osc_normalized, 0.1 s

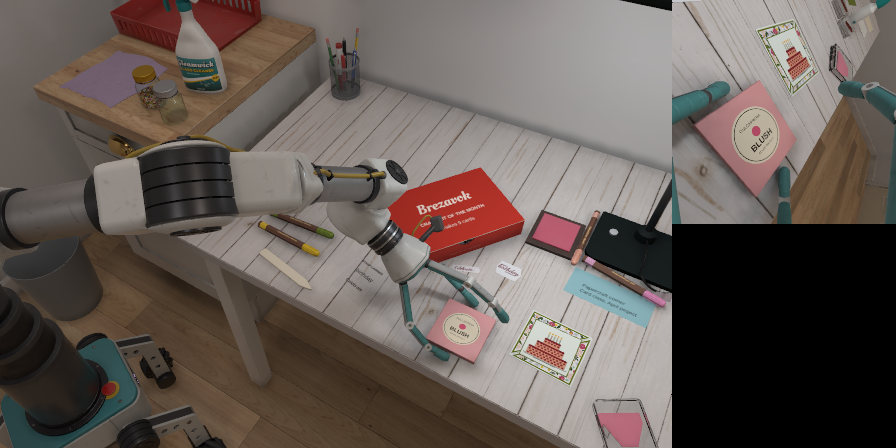R 703 -610 40, 29 -74 -60, -70 -59 40, 133, tips 0 -73 200, 63 37 200, -63 37 200. Base. Camera 252 -911 882, 36 57 -74, 81 -59 -6

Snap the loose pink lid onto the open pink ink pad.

[0.000, 0.000, 0.000, 0.000, 0.000, 0.000, -0.51, 0.000, 0.017, 0.000, -0.007, -0.004, -0.003, 0.014, -0.006, 0.001, 0.000, 0.000, 0.000]
